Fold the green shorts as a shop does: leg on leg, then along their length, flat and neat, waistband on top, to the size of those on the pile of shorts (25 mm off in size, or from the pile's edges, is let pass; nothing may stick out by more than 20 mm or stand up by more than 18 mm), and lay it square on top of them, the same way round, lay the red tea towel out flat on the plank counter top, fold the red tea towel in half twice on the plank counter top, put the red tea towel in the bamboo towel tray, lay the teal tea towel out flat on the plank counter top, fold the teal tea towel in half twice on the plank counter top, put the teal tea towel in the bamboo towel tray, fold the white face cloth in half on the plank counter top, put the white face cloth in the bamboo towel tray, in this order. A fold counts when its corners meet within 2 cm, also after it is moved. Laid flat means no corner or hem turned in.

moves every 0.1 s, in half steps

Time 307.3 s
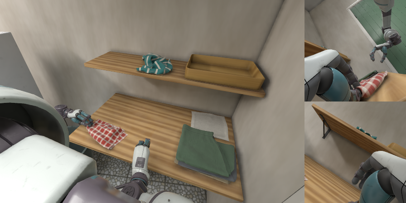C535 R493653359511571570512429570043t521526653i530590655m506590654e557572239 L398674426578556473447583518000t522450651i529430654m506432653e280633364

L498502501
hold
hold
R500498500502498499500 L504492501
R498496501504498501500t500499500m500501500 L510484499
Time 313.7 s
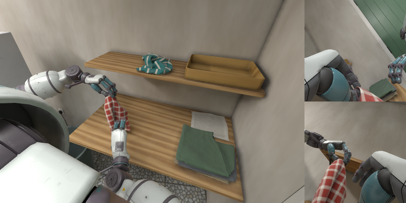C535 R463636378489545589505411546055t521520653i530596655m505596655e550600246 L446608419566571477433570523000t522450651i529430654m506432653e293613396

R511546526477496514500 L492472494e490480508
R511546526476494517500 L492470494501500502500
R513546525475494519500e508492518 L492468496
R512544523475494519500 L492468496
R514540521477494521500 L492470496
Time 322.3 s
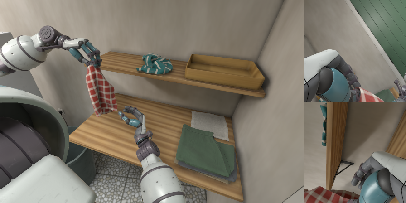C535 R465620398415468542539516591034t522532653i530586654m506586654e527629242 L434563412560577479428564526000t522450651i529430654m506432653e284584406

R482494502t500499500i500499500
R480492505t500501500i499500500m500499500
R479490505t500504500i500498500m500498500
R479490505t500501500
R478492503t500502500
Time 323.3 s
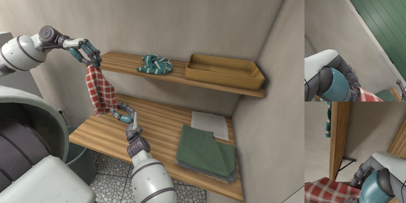C535 R455616401415468542539516591030t522533653i530584654m506583654e524634246 L434563412560577479428564526000t522450651i529430654m506432653e284584406

R486496503
R491496503
R494498502
R498500501
hold
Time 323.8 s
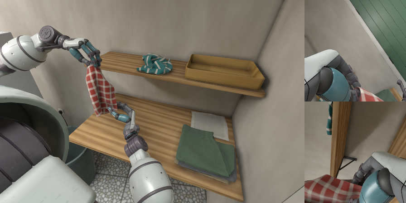C535 R452615401415468542539516591030t522533653i530584654m506583654e523635248 L434563412560577479428564526000t522450651i529430654m506432653e284584406

hold
Rt500501500i500499500m500499500
Rt500504500i500496500m500496500
hold
Rt500502500i500499500m500499500
Rt500505499i500497500m500499500
Rt500499500i500501500m500501500
Rt500503500i500498500m500498500
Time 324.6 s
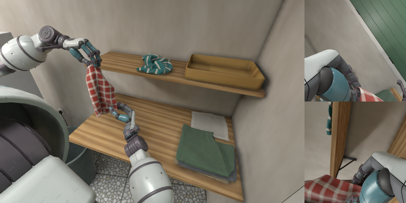C535 R452616401415468542539516591022t522537653i530580654m506580654e523635247 L434563412560577479428564526000t522450651i529430654m506432653e284584406

Rt500499500i500499500m500499500
Rt500503500i500496500m500496500
Ri500499500m500499500
Rt500499500
Rt500499500
Rt500503499i500497499m500498499
Rt500500501i500499500m500499500
Rt500499500m500501500
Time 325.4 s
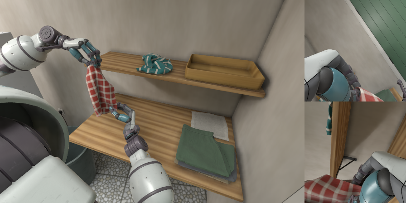C535 R452616401415468542539516591017t522540653i530576654m506577654e523635247 L434563412560577479428564526000t522450651i529430654m506432653e284584406

Rt500504499i500498500m500499500
Rt500502500i500498500m500498500
Rt500503500i500496500m500496500
Rt499502501m500496501
Rt500501500i500499500m500501500
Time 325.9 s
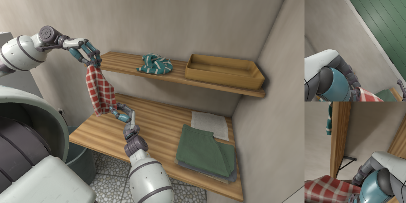C535 R452616401415468542539516591010t521543653i530573654m506573655e523635247 L434563412560577479428564526000t522450651i529430654m506432653e284584406

Rt500505499i500497499m500499499
Rt500499500i500501500m500499500
Rt500503499i500499500m500498500
Rt500506498i500496499m500497499
Rt500499500i500501500m500499500
Rt500500502i500499501m500497501
Rt500499502i500499501m500497501
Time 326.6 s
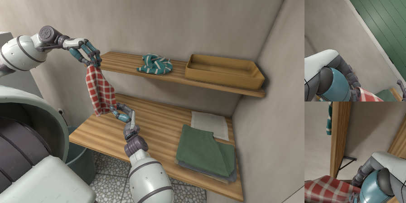C535 R452616401415468542539516591004t522547652i530571654m506571654e523635247 L434563412560577479428564526000t522450651i529430654m506432653e284584406

Rt500503500i500496500m500495500
Rt500506500i500495500m500495500
Ri500495500m500495500
Rt500504500i500495500m500495500
Rt500507499i500493499m500495499
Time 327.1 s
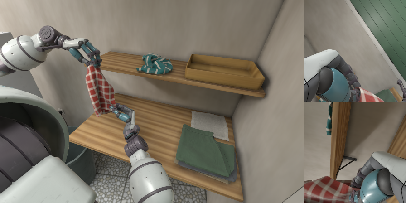C535 R452616401415468542539516591000t521548654i530567656m506565655e523635247 L434563412560577479428564526000t522450651i529430654m506432653e284584406

Rt500507498i500495498m500498499
Rt501513496i499492497m500497498
Rt501517494i499490496m501495497
Rt501517495i499488496
hold
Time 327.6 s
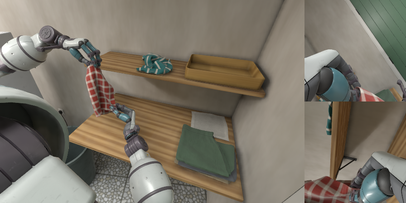C535 R452616401415468542539516591000t521549654i530567656m506564655e523635247 L434563412560577479428564526000t522450651i529430654m506432653e284584406

hold
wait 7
R504492501502502495500 L498500501
R511482502503504490500 L497500503
R518470502506506485500 L495498504499500498500
R522462503508506480500 L494498506
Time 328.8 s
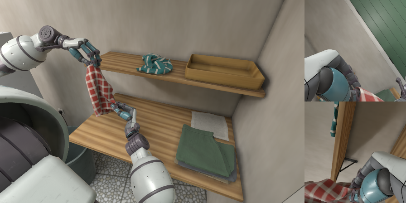C535 R455612402415472544542511590000t521549655i530567656m506564655e525634248 L433562413561576479428564525000t522450651i529430654m506432653e284585406

R526454502509508476500 L492500507499500498500
R529448505510510473500 L493498509499500498500
R529446505510510473500 L493498509
R529446505512510473500 L490498508499500498500
R527446503512510473500 L490500508499500496500
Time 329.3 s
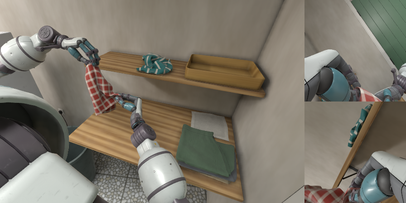C535 R462600403414488549550493586000t521549655i530567656m506564655e533625248 L431562415562575478429566525000t522450651i529430654m506432653e283585405

R527448505509510471500 L491500510
R523446507507508472500 L493498509
R523444507507508472500 L493498509499500498500
R521446505509510471500e545442514 L492498507
R519446506509510471500e544438517 L490498508499500498500
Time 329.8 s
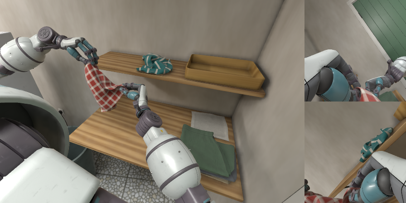C535 R468587405417506556553473581000t521549655i530567656m506564655e545612251 L429562417564574478430568524000t522450651i529430654m506432653e282587403

R517448507507508472500e544432517 L490498508499500498500
R514446510507508470500e541428522 L490498508499500498500
R512448511507508470500e539426522 L493500509499500498500
R510448511507508470500e538424523 L493498509499500498500
R508450510505506471500e536422524 L493498509499500498500
